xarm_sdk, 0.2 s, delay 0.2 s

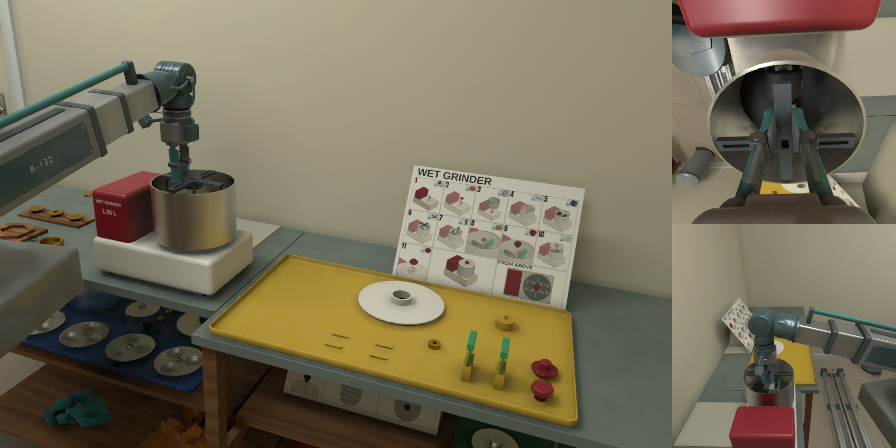R 202 565 254, 0 0 -100, 21 98 0, 17. Base. Camera 722 -640 654, -11 92 -37, 99 14 5
arm.set_servo_cartesian([202.1, 564.7, 254.3, -180.0, 0.0, 167.9])
arm.set_gripper_position(149)
base.move(0.0, 0.0, 0.0)

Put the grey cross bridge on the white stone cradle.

arm.set_servo_cartesian([202.2, 564.9, 245.7, -180.1, 0.0, 167.9])
arm.set_gripper_position(0)
base.move(-0.1, 0.0, 0.0)
